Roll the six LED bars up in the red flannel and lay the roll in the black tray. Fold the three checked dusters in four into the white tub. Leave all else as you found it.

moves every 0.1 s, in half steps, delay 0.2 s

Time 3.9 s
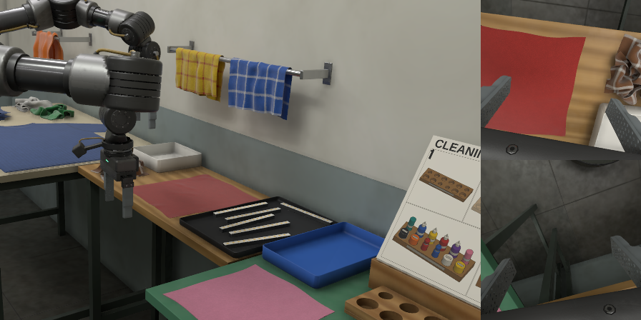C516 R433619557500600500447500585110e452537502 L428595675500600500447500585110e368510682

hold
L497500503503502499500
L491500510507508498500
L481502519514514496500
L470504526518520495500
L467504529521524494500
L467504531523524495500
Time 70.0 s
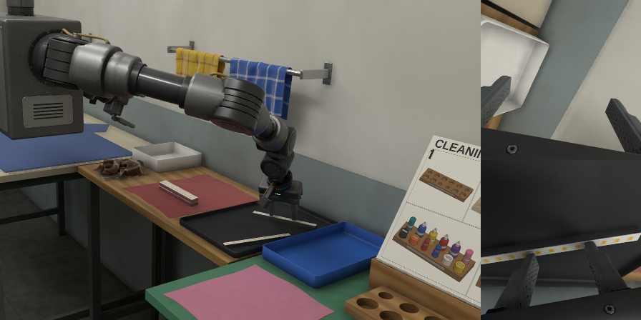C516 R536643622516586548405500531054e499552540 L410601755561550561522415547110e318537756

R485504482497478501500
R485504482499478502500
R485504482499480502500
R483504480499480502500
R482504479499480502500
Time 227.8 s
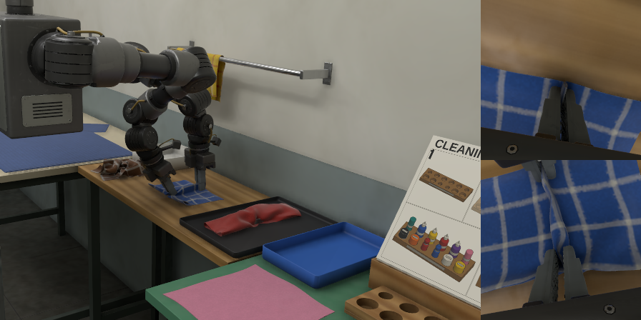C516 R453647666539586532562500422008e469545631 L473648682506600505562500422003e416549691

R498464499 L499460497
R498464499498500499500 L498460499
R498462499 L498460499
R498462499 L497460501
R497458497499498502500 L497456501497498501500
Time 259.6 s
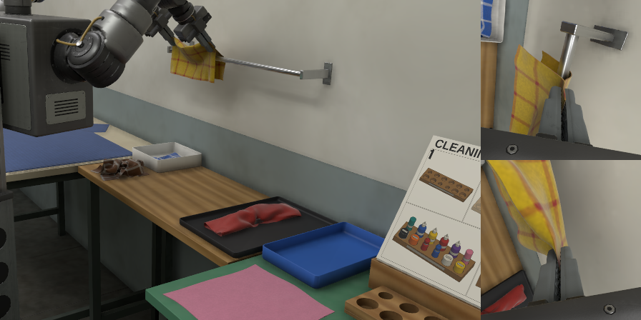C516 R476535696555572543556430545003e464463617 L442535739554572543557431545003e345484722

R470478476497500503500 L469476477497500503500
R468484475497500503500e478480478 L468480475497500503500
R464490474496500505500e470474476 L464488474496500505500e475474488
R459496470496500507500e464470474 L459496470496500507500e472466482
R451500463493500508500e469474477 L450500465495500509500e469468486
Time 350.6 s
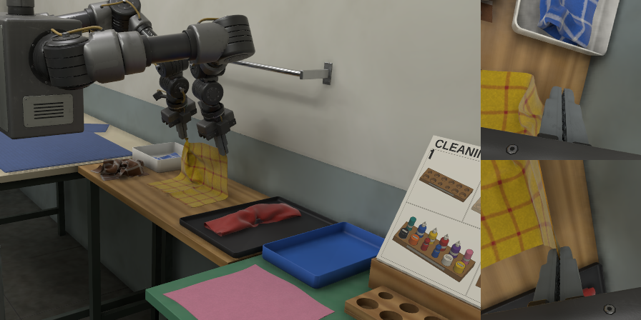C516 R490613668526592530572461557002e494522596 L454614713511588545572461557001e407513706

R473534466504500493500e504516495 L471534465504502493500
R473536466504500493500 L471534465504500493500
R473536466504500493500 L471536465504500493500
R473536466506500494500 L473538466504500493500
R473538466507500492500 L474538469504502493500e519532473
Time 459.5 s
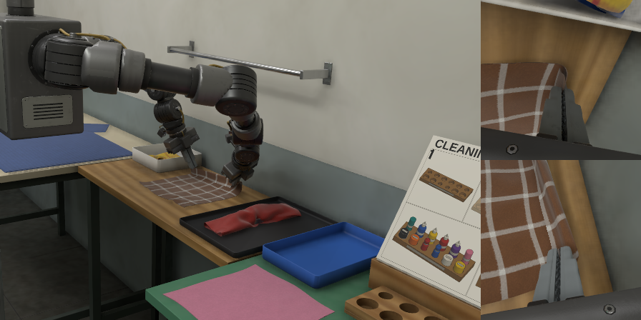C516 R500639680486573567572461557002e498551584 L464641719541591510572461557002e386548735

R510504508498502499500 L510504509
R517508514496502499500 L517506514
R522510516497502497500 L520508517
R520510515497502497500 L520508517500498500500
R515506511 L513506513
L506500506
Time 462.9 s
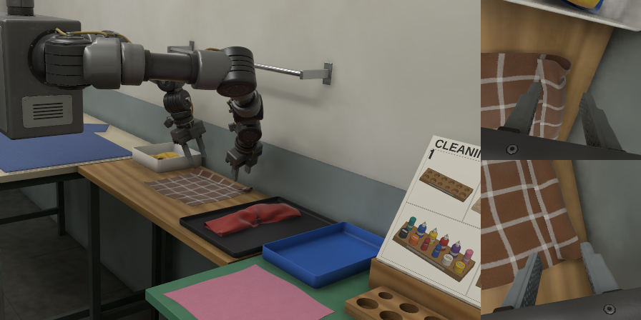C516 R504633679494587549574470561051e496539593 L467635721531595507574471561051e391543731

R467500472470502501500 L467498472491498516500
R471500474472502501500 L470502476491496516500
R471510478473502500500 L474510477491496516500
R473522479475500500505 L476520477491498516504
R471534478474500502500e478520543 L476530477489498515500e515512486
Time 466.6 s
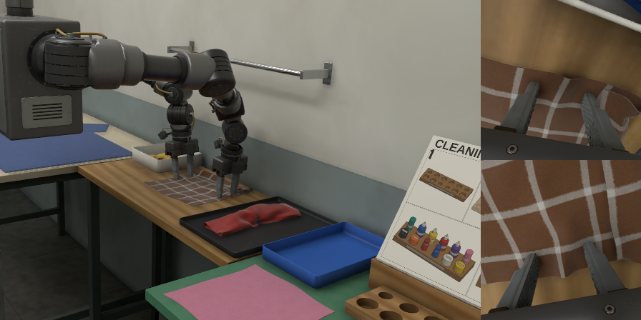C516 R494648672493599508571500571051e483545616 L456648711508599492572500569046e397551724

hold
R503508499500500500497 L502508501
hold
R502506501500500500494 L502508501500502500493
hold
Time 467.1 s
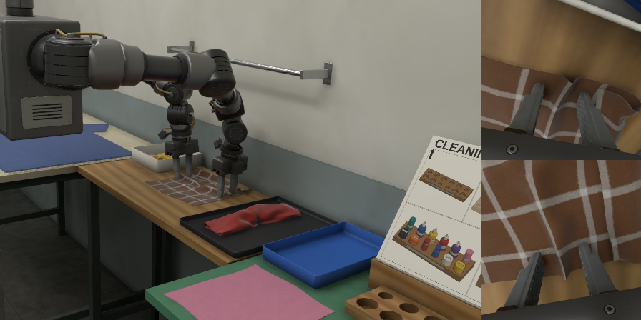C516 R494648672493599508571500571041e483545616 L456648711507599492572500569038e397551724

R502508501500500500497 L502508501500500500497
hold
R500508500499500502494 L500508500500500500495
hold
R500508500500500500497 L502508501500500500497
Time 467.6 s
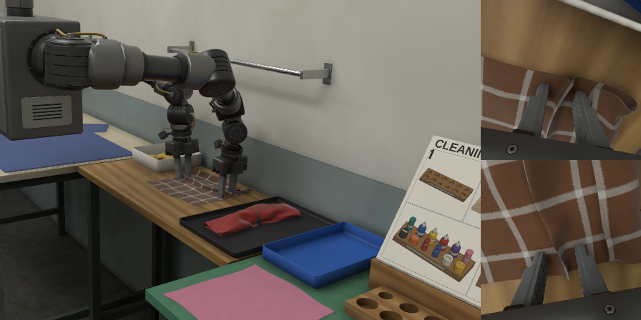C516 R494648672493599508571500571026e483545616 L456648711507599492572500569024e397551724

hold
R500508500500500500494 L500508500500500500494
hold
R502506501499500502497
hold
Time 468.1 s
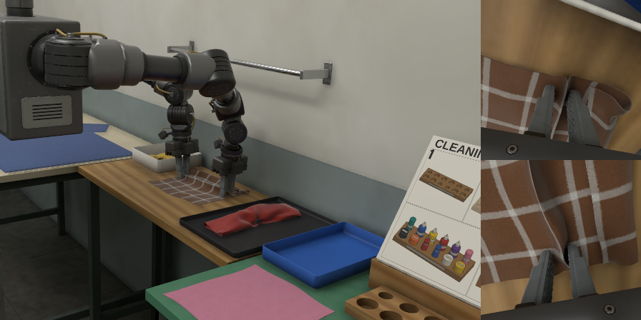C516 R494648672493599508571500571018e483545616 L456648711507599492572500569016e397551724

R500508500500500500494 L502508501500500500493
hold
hold
hold
R500508500497500501495 L500508500500500500495
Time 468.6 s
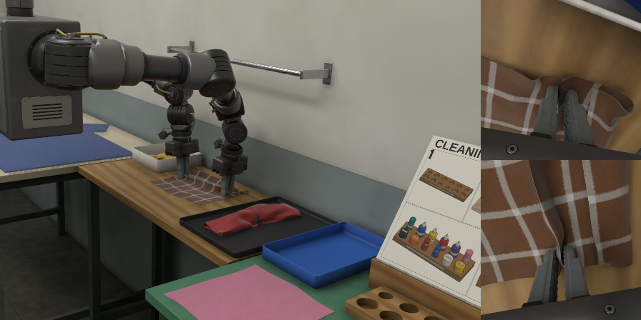C516 R494648672493599508571499571009e483545616 L456648711507599492572500569009e397551724

R500508500497500501495 L500508500500500500495
hold
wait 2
R501508498500500500490
hold
hold
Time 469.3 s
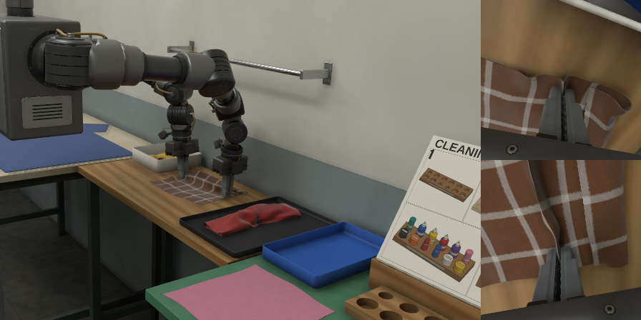C516 R494648672493599507571500570003e483545616 L456648711508599493572500569002e397551724

hold
hold
hold
hold
hold
L500510500
hold
L500508500
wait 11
L500510500
hold
L500508500
hold
hold
hold
hold
hold
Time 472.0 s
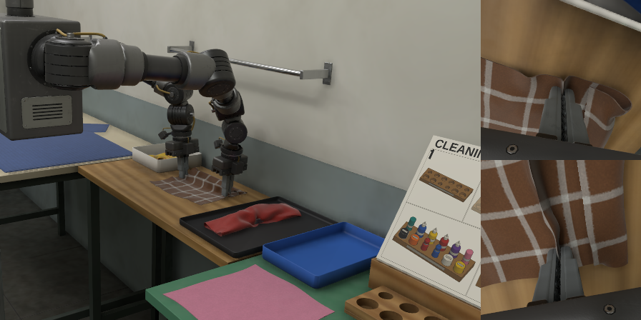C516 R494648672493599507571500570003e483545616 L456648711507599493572500569002e397551724

hold
hold
hold
hold
hold
L500510500
hold
L500508500
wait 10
L500510500
hold
hold
R500502500500500500500 L500502500
R500494500501502498500 L500494500502500501500
R500480500501502496500 L500480500504500499500
R500464500502502494500 L501464498507502498500
R499452497502502494500 L498452499508502501500
R499448497502504494500 L500446500508500501500
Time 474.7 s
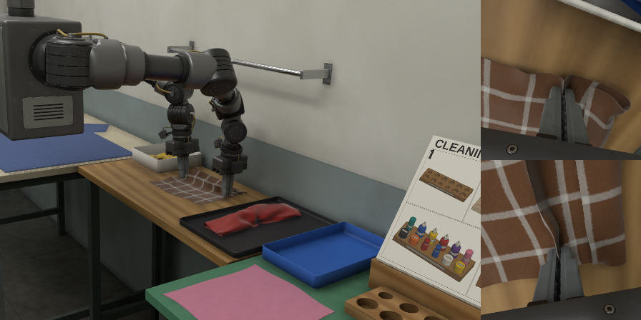C516 R494646672495600508572498570003e484542615 L456646711507600494572498569002e397549725

R499446497503504490500 L502444501509500497500
R498440499508504488500 L501438503511502491500
R494434500511504487500 L498434506513504487500
R490428497513504487500e510468482 L498428506513506485500e480446523
R490426499513506485500e512444468 L500426506513506485500
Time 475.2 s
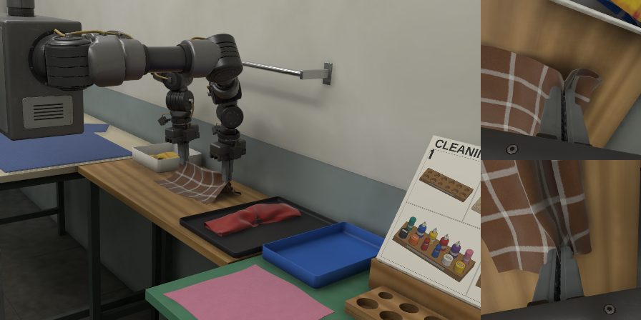C516 R494633672503599512573490567003e488531609 L457633712511599503573490568002e395539728

R490426499513506485500 L500428506513506485500
R489426501516506484500 L499428508514506483500
R489432503514506483500 L496432511514508483500
R491446503511506487500 L496444511511506487500
R492462504508504490500 L499460508508504490500
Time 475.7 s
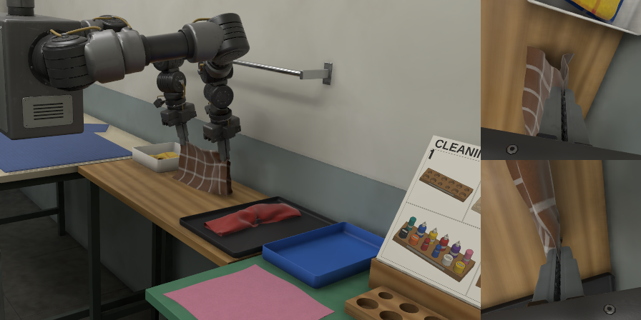C516 R491615672516596523574473562003e490518602 L456615713524596513574473562002e389527733

R497480503 L501482504
L501494503
hold
L500500500
hold
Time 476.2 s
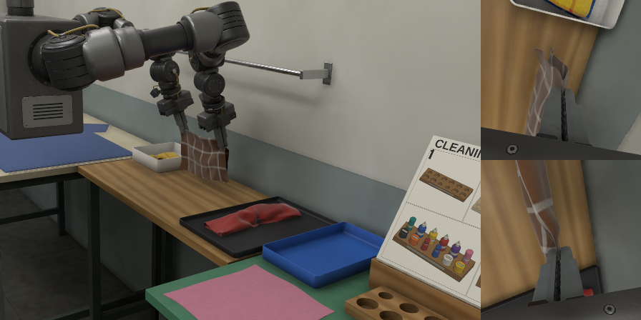C516 R490608672522594527574466559003e490515601 L456608715530594516574466559002e386524734

hold
hold
hold
hold
hold
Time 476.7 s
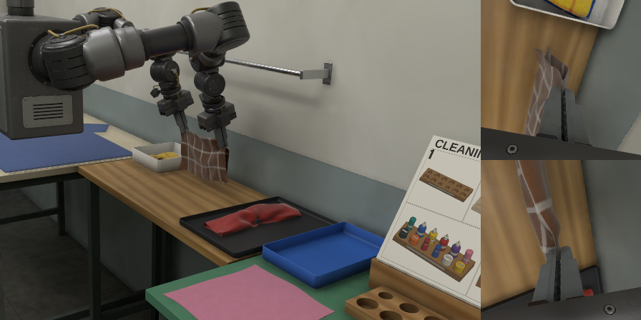C516 R490608672522594527574466559003e490515602 L456608715530594516574466559002e387524734

hold
R498506499501502498500 L498506499502500501500
R498514499501502496500 L498514499504500499500
R497524497502502494500 L498524499506498500500
R495530496502500494500 L497528497509498499500
R492532493502500492500 L494530494509498497500
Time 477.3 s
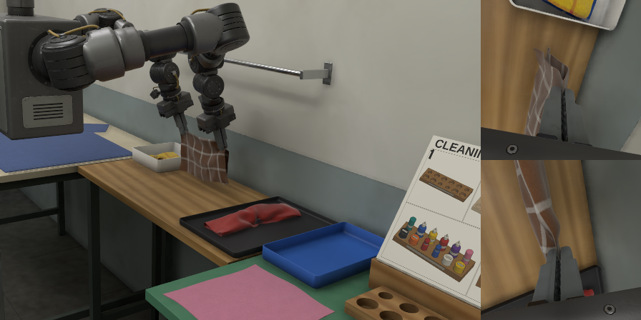C516 R490611672524593527574465558003e490516602 L456611715530594518573465558002e387525734

R486532491505500491500 L487530489508498494500
R480528485507500492500 L480530485506500494500
R471528480507500492500 L473528479506500494500
R470528476507500492500 L470530476507500492500
R470532476507500492500 L470532476507500492500e505520497
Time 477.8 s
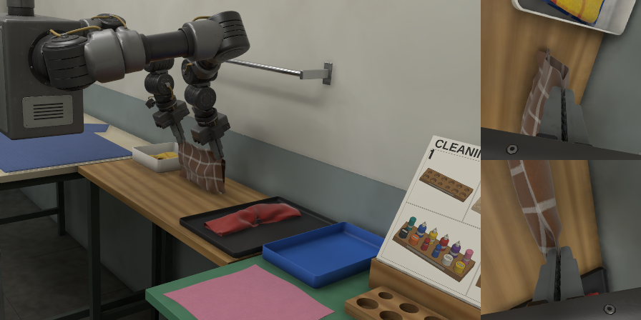C516 R486618669530591530571458556003e490521603 L452618712533591525571458556002e389530733

R472536476506500494500 L469536477507500492500e508522496
R469538477505500491500 L470538476507500492500e511528493
R469538477505500491500 L470540476507500492500e512532489
R470540476507500492500 L470540476505500491500
R470538476507500492500 L469538477506500494500
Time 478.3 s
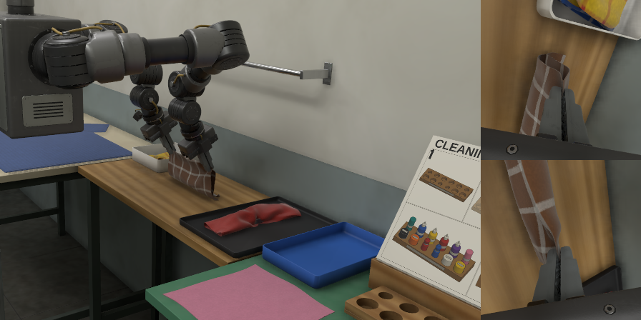C516 R479627664536587535568450554003e490528606 L445627706540587530568450554002e391537732

R469540473507500492500 L468540475506500494500
R468540475507500492500e489548522 L468538475506500494500
R468540475504500493500e489562513 L466540474504500493500
R466538474504500493500e486562517 L468538475506500494500e531528464
R470536476504500493500 L468536475506500494500e540516454
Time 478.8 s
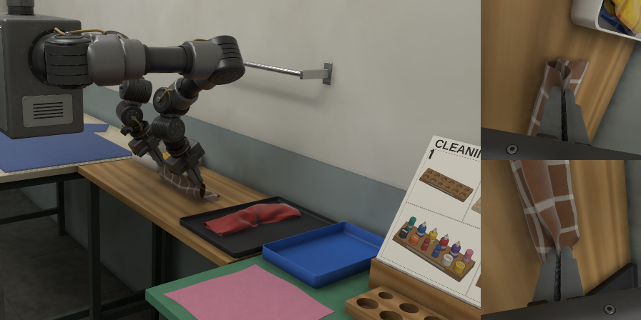C516 R472636658541582539565444551003e488539610 L438636700545583534565444551002e394545728

R473532479506500494500 L474530477506500494500e540514454
R473528479504500493500 L473528479504500495500e534514454
R476522482504500495500 L476524482504500495500e534512452
R480520485504500495500e469522536 L480522485e530508453
R485516489e473514531 L483516488503500497500e526510460
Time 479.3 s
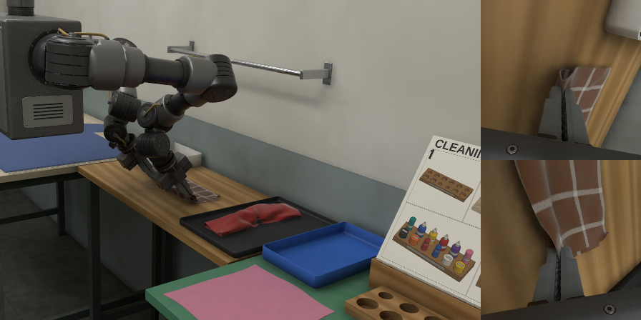C516 R465643652545579542562439549003e483549615 L431643695549579537562439549002e402549717

R490510492 L490510492e521502469
R495506496501502498500 Le512498483
hold
L498500499
hold
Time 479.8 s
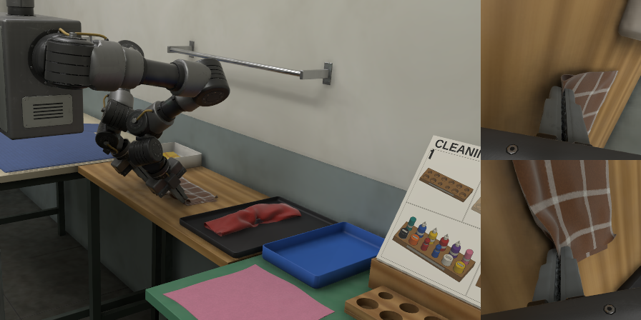C516 R463646651546577544561437548003e478552620 L429646693550578538561437548002e406550711

hold
hold
L500500500
R500500500500500500510 L500500500500500500504
R500498500499500502504
R501496498497500501508 L500498500500500500508
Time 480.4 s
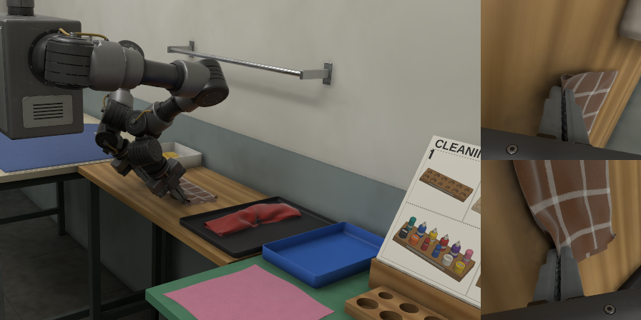C516 R463646651546577543561437548003e478552620 L429646693550578538561437548002e407550711

R501494498 L498496499497498501500
R497494497497498501511 L499494497497498501504
R495492496499498504500 L495494496
R494494494 L494494494499500502500e512486489
R489494490499500504500e492490512 L490494491499500504500e513478479
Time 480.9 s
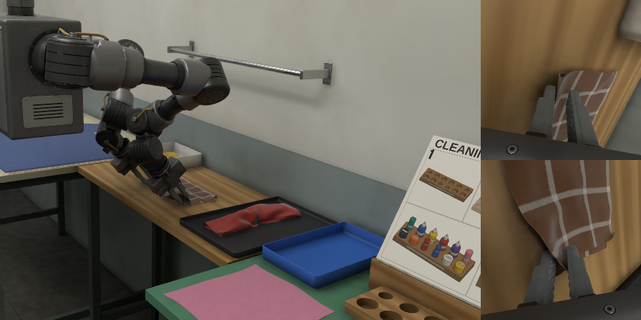C516 R462645650545579542561438549015e480550619 L428645693550578537561438549014e407549711

R483496488497500501504e481488525 L487492487499500504505e521480475
R483492488497500503500e482486524 L482492486497500503500e511482478
R485488489495500503503 L481488487496500505503
R487478489494500506500 L485480489494500506500
R490472492493500508506e504458499 L492472491493500508506
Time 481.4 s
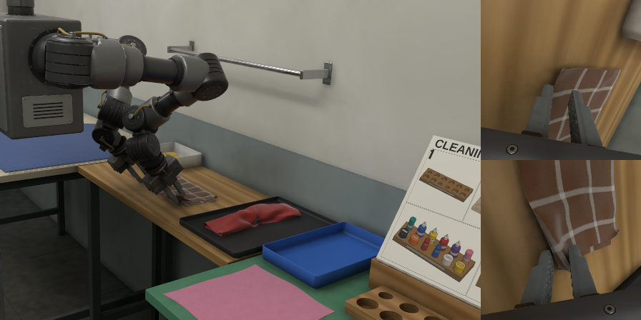C516 R459643648543581541563441551022e477547623 L425643690547581536563441550022e410545707

R496468494492500510500e516446488 L495468496492500510500
R498466499492500510500e519448479 L500466500492500510500
R501470503493500508500 L502472501493500508500
R503480503496500507500 L504478501494500504500
R501490503 L504488501497500503500
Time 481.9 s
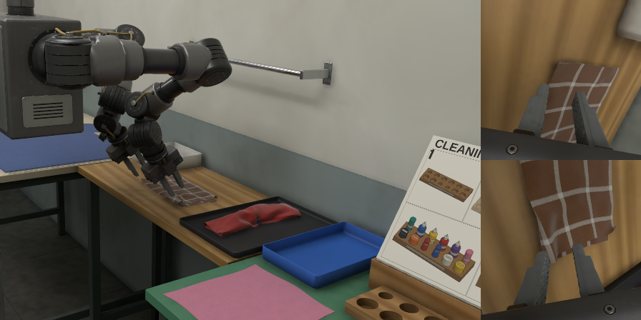C516 R458636647537586536567449554028e480537620 L424636689541586531567448554028e407536713

R502496501499500502503 L502496501499500502503
L500500500
hold
hold
hold
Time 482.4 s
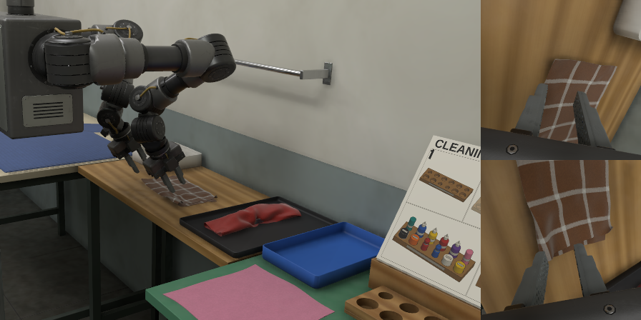C516 R458635647535587535568450554031e482535618 L424635690540587530568450554031e406534714

hold
R500498500501506503500 L506498502501506503500
R499496502503514505505 L513494504502514507505
R499492504506522508500 L525490508502524513500
R496490507508528509510 L532490511501530517506
R494492506509532511500 L537488510502534520500
R493494508509534511503 L537488510502536520504
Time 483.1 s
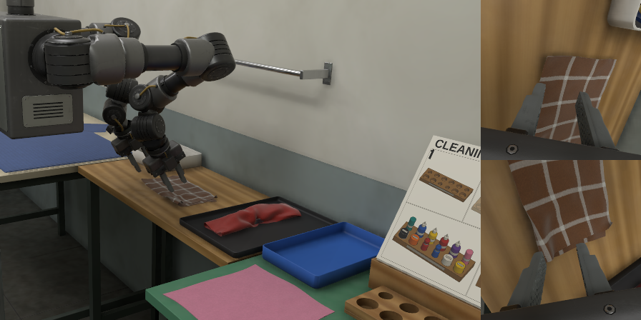C516 R458633647536587533576452544041e481534619 L428633691537589526578455544041e401532720

R494494506509534511500 L538490506502536520500
R493494508508532513505 L537492504502536520504
R492496510508532513500 L536494505503534518500
R494496513509532511504 L534494505503534518504
R492498512509532511500 L533496502502534520500
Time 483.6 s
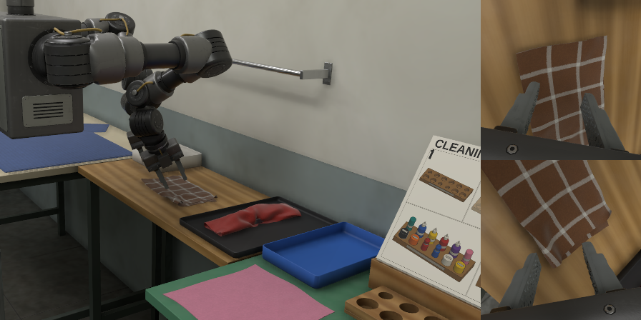C516 R456632650535589530589459517049e480533621 L437631693528594518593469518049e398528724

R491498514509532511503 L534496500502536520503e515484480
R489500513509534511500 L532498500503536518500
R489500513509534511503 L532500498501536515503
R488500517511536512500e487496515 L533502496498536512500
R487502521511536512500e481488519 L533502494496538511500
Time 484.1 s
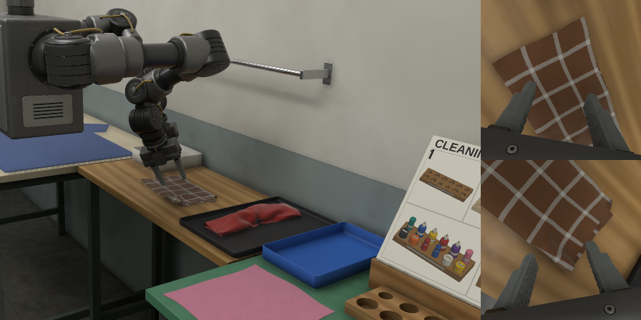C516 R454632653535590527594467489059e478533623 L445631693518597513598483489059e401525720

R485504527511536512500e477490524 L534504492496538511500
R482506528511536512505e481502521 L536506493496538511505
R480506529511536512500 L537510489497538510500
R480508529511536512500 L537512489497538510503
R481510532511536512500 L533512488497538510500
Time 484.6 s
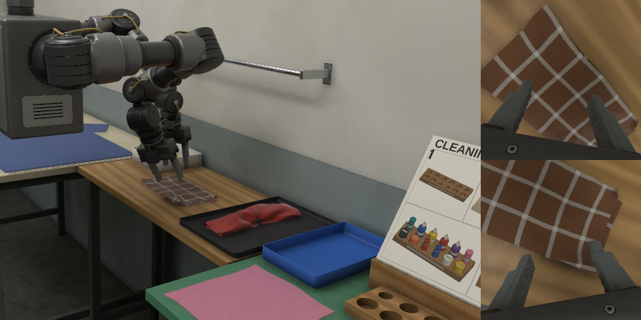C516 R451633659534591525588479458064e473533628 L454632691511599505591492459064e405526715

R482512530511536512505 L533512490497538510500
R482512530511536512500 L531514489497538510500e521528469
R483512526511538512500 L528518490496538511504e523538469
R486514523509538511500 L524520491496538511500e521544467
R489516520510534509503 L520520492497536510500e522536465
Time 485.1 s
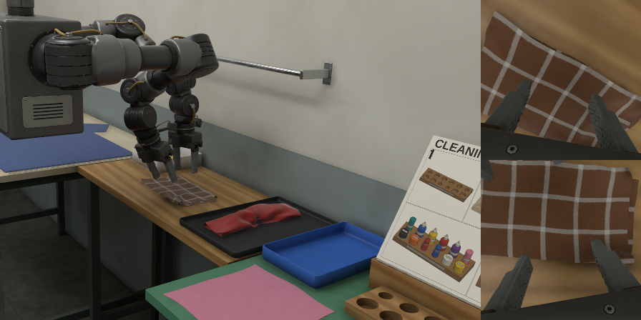C516 R446636666532592523573492432069e470537631 L461636688503600500574498433071e410532707

R493522516508526507500 L515524492498528508500e517538466
R494524511506516506500 L512526495499518504500e512534475
R495534509503508503500 L510534495e509542480
R498540508 L508542496e506548483
R498536506 L505538497500500500500e505546485
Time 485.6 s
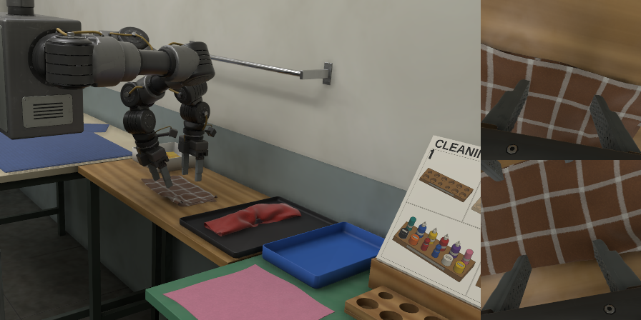C516 R445641670530593522558500419072e468543632 L465642687497600498559500419071e414541699

R499526504 L502528501e501534490
hold
R500504500 L501504498
hold
hold
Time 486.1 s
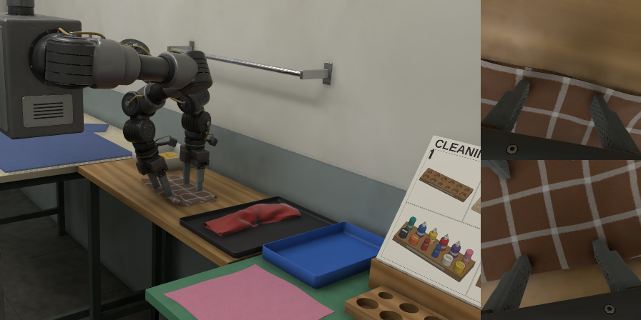C516 R444647671531593522558500419072e467547632 L466647686497600498559500419071e414548697

R500500500
R500502500 L499502502
R500504500 L497504501
R502504501 L498508499
R502506501 L498508499
L500510500
R502506501
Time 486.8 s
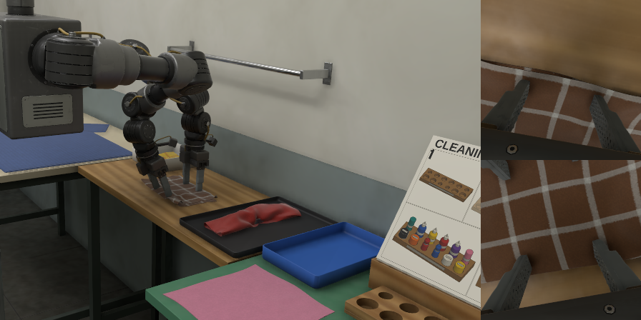C516 R444647671531593522558500419072e467548632 L466648686498600498559500419071e414548697

hold
hold
R502508501500500500493 L500508500499500502494
hold
R502506501
R502506501497502501497
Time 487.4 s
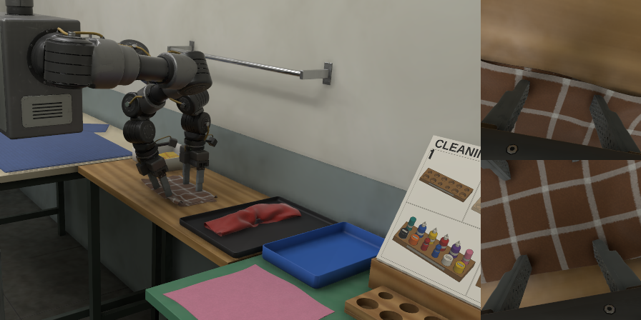C516 R444647671531592522558500419065e467548632 L466648686497600499559500419065e414548696

R502508501499502502493 L498508499498500499493
hold
R500506500500500500497 L500508500499500502497
L500508500499500502490
R500508500500500500495 L501508498499500502495
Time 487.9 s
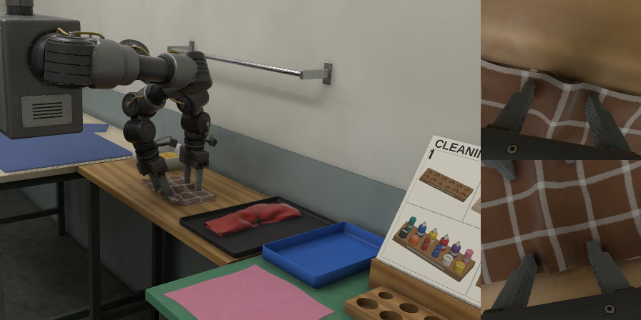C516 R445647671531593522558500418056e467548632 L466648687498600498559500419055e414548697

hold
hold
hold
R502506501497500501492 L498508499498500499493
hold
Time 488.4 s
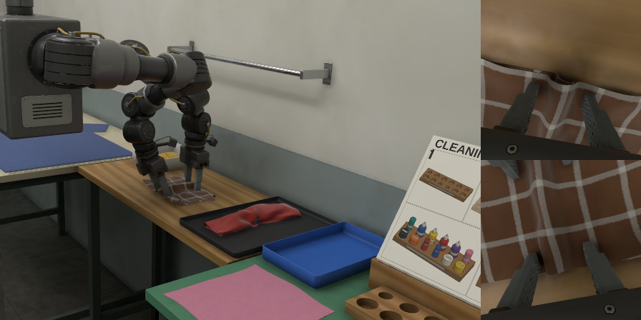C516 R444647671531592522558500418051e467548632 L466648686497600498559500419050e414548696

R502508501
hold
L500510500
hold
hold
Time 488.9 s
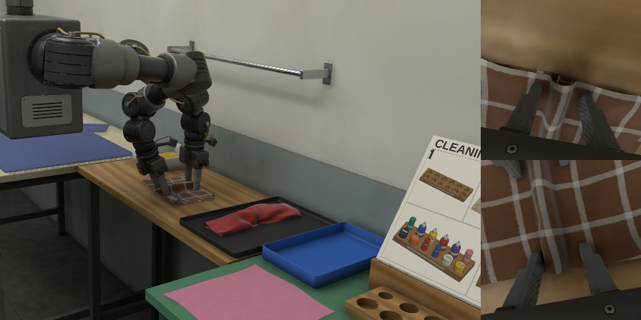C516 R444647671531593522558500418043e467548632 L466648686498600498559500419043e414548697

L500508500
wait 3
L500510500
hold
hold
R500506500500500500493 L500508500499500502492
R502508501
hold
R503508499499500502497
L500510500
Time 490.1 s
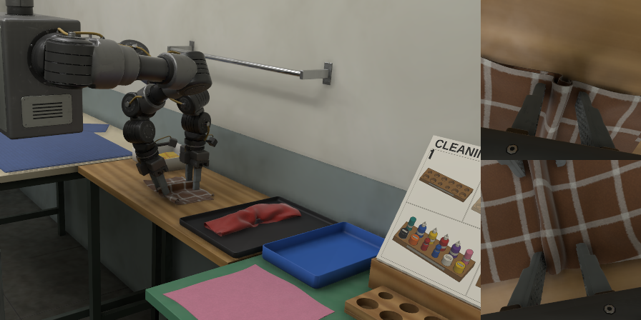C516 R444647671531592522558500418036e467548632 L466648686497600498559500419036e414548696

hold
R500508500498500499496 L500508500500500500493
hold
R500508500500500500497
L500510500
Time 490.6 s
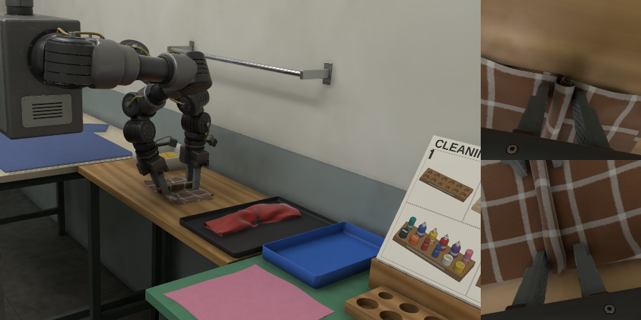C516 R444647671531593522558500418029e467548632 L466648686498600499559500419029e414548697

R503508499499500502495 L500510500497500501493
L500508500
R502508501499500502497 L498508499499500502497
hold
R500508500500500500494 L500510500500500500494
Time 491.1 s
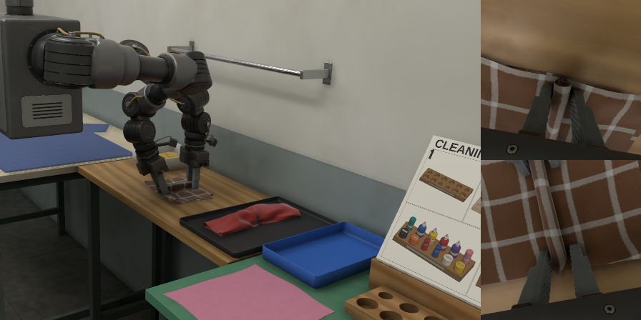C516 R445647671531593522558500418020e467548632 L466648687497600498559500419020e414548696

hold
hold
L500508500
R500508500499500502494 L500508500499500502493
hold
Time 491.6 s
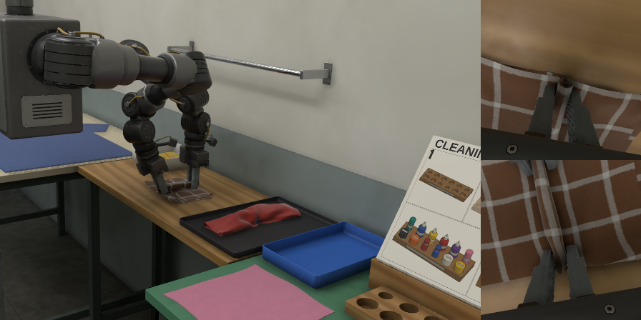C516 R445647671531592522558500418015e467548632 L466648686498600498559500419016e414548697

hold
L498510499
R499508502499500502495 L498510499500500500494
R499508502499500502495
R500508500 L499508502
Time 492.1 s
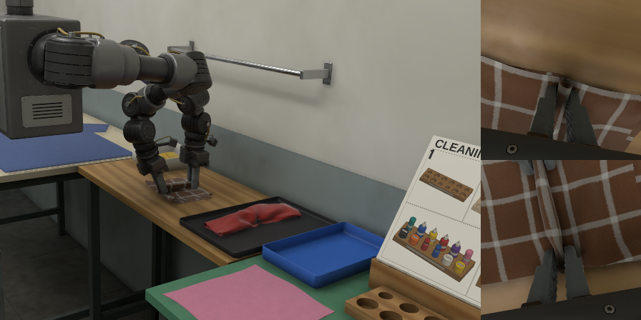C516 R445647671531592522558500419008e467548632 L466648686498600498559500419012e414548696

hold
hold
L497510501
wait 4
R500504500 L499506502
R500502500 L499502502
hold
